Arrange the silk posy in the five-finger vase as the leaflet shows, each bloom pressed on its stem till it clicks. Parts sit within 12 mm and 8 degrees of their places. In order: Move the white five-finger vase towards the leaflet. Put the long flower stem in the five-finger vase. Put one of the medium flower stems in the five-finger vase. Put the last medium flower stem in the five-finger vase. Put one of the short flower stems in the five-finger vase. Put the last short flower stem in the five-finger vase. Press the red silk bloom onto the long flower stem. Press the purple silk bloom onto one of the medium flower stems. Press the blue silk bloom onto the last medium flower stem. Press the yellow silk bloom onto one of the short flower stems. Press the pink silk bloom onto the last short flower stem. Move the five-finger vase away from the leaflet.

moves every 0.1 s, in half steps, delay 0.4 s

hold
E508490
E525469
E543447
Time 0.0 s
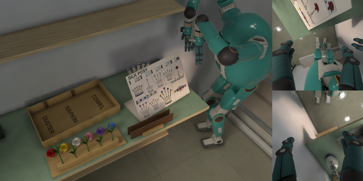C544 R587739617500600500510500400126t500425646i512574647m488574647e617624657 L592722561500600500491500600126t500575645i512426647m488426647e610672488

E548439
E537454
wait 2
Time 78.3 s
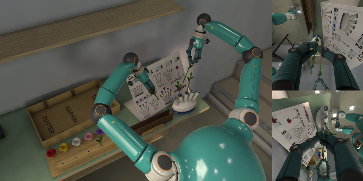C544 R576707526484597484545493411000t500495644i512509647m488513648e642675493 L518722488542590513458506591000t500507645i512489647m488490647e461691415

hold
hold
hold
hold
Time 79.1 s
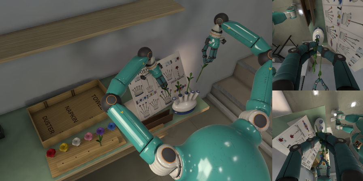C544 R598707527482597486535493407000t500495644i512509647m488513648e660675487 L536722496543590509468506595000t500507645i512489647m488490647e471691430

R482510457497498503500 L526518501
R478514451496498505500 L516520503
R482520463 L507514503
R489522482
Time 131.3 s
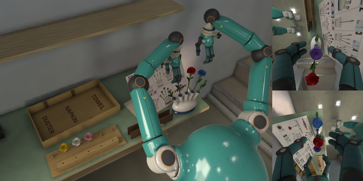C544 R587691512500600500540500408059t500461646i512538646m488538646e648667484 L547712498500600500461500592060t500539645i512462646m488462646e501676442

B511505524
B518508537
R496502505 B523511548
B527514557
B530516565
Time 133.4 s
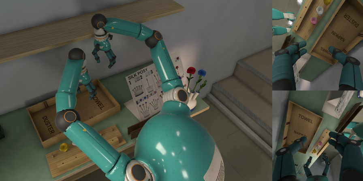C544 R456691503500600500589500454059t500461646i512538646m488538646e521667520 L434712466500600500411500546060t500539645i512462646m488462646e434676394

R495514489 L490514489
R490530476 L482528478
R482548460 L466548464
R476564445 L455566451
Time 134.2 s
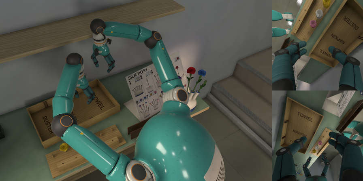C544 R455697498500600500589500454059t500461646i512538646m488538646e520668520 L431717462499600500411499546060t500539645i512462646m488462646e430678389

R467590427e448516477 L440586436
R467590427 L442586435
R469590426 L448580441
R468590424 L457570450
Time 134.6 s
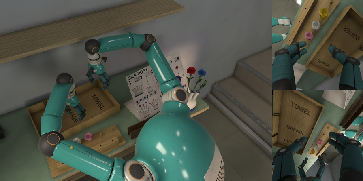C544 R449713485500600500589500454059t500461646i512538646m488538646e512672518 L420733451500600500411499546060t500539645i512462646m488462646e420688374

R469590426 L472554467
R468588429 L486538485
R472580436 L495520496
R477570447e456526457
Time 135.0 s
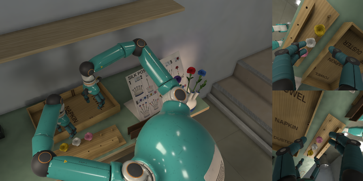C544 R441735467500600500589500454059t500461646i512538646m488538646e500676513 L406754436500600501411500546060t500539645i512462646m488462646e415697360

R486554464 L500500500
R492538484
R498520496
hold
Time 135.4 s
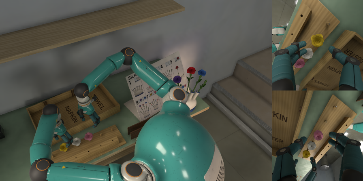C544 R434754452500600500589500454059t500461646i512538646m488538646e487684504 L402763431500600500411500546060t500539645i512462646m488462646e414701356

R500500500500500500500
hold
L500500500499500498500
hold
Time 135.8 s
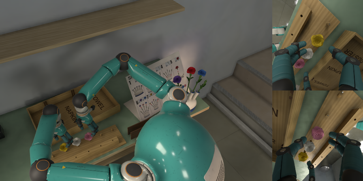C544 R432763447500600500589500454059t500461646i512538646m488538646e482687499 L402763431500600500411500546060t500539645i512462646m488462646e414701356

hold
hold
hold
R500512500 L501514497
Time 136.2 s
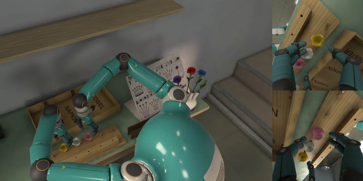C544 R432763447500600500589500454059t500461646i512538646m488538646e482687499 L402762431500600500411500546060t500539645i512462646m488462646e414701356

R501528497 L499530494
R501538497 L499540494
R499538498 L498538496
R500534500 L499536498
R500528500 L500528500499500503500e499504503
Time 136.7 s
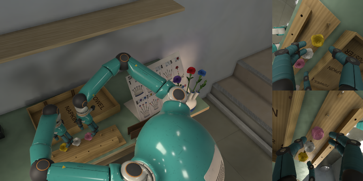C544 R432764447500600500589500454059t500461646i512538646m488538646e482688500 L402763431500600500411500546060t500539645i512462646m488462646e414702356

R500514500 L500516500
R500504500
hold
hold
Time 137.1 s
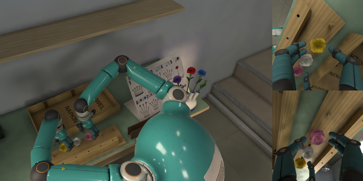C544 R432772446500600500589500454059t500461646i512538646m488538646e480692499 L402772430501600500411500546060t500539645i512462646m488462646e413706356

Rt500504500i500496501m500496501 Lt500496500i500504500m500504500
Rt500505500i500495501m500495501 Lt500495500i500505500m500505500
Rm500495500
Rt500505500i500495500m500495500 Lt500495500i500505500m500505500
Rt500506500i500495500m500494500 Lt500495500i500505500m500504500
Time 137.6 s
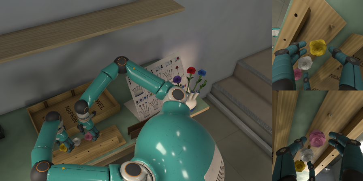C544 R432774446500600500589500454059t500461646i512538646m488538646e480693499 L402774430499600500411500546060t500539645i512462646m488462646e413705356

Ri500495500m500495500 Lm500504500
Rt500506500i500495500m500495500 Lt500496500i500505500m500504500
Rt500501500i500494500m500499500 Lt500501500i500504500m500504500
Ri500494500 Li500499500m500504500
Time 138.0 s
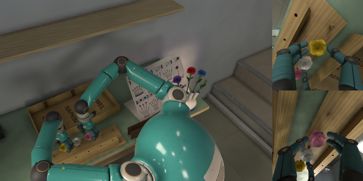C544 R432774446500600500589500454050t500466646i512533647m488533647e480693499 L402774430499600500411500546050t500534645i512467646m488467646e413705356

Ri500494500 Li500499500m500504500
Rt500507498i500497499m500496499 Lm500504500
Rt500516495i500492497m500490497 Lm500504500
Rt500523492i500486495m500484495 Lm500504500
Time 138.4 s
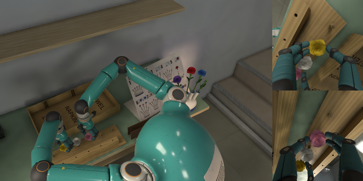C544 R432774446500600500589500454041t500470646i512527647m488530647e480693499 L402774430499600500411500546043t500531645i512471646m488471646e413705356

Rt500524492i500483495m500482495 Lt500492499i500506499m500504499
Ri500484495 Lt500484496i500512497m500510497
Lt500477493i500517496m500515495
R500498500t500522493 L500498500i500515496
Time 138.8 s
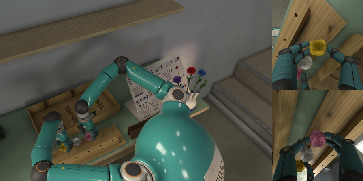C544 R432774446500600500589500454038t500471645i512525647m488529647e480693499 L402774430499600500411500546043t500533645i512470646m488475646e413705356

R500484500 L500486500t500478493i500516496m500517495
R501464502 L500470500
R504440507 L504450500502498499500
R506422517 L513434503505498497500
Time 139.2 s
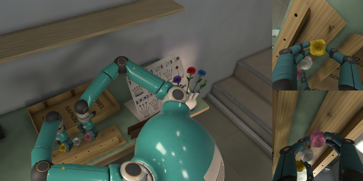C544 R432774446500600500589500454037t500472645i512525646m488528646e480693499 L402774430499600500411500546038t500530645i512473646m488476646e413705356

R513410538 L530420510512500494500
R520404557e550454537 L548416514520500490500
R523400567e558452538 L561412518525498487500
R524400569 L565412518527498486500
